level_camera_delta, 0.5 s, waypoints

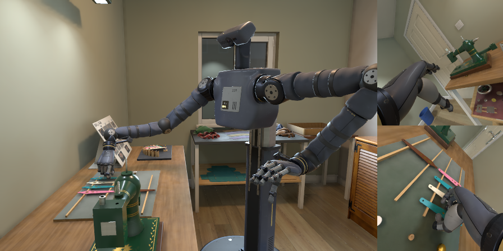R -389 436 1136, 0 100 1, 5 1 -100, 18, tips 17 24 107, 17 70 108, 6 43 74, -9 40 66, -22 40 59. L 222 307 685, -60 70 -39, 58 72 39, 96, tips 15 12 123, 21 -106 124, 4 -106 125, -13 -107 122, -28 -104 102. Base. Camera 459, 0 16 99, 100 1 0

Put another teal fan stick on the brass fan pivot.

R500511500t500500500i500500500m500500500r500500500l500500500 L500500500 B500500500
